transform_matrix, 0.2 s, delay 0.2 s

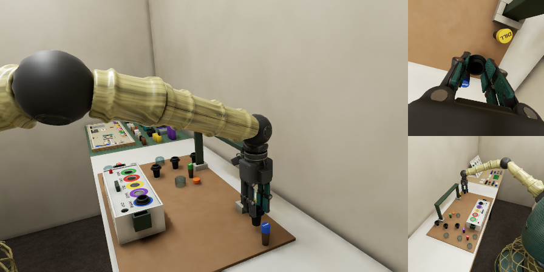R 891 -519 97, 1 -2 -100, 100 -6 1, 34. Base. Camera 435 -1068 538, 45 84 -30, 87 -48 -5
matrix: 0.056 0.998 0.012 0.891 0.998 -0.055 -0.018 -0.519 -0.018 0.013 -1.000 0.097; gripper: 0.034
base: 0.000 0.000 0.000

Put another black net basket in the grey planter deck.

matrix: 0.056 0.998 0.011 0.840 0.998 -0.056 -0.019 -0.469 -0.018 0.012 -1.000 0.147; gripper: 0.033
